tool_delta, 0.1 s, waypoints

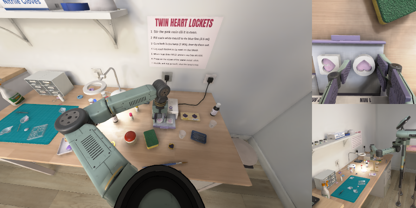R 23 546 404, 0 100 0, -100 0 8, 52. Base. Head 4 45. Camera 575, 0 71 71, 100 0 0

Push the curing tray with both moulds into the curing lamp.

R505497472500500500500 B500500500 E496499
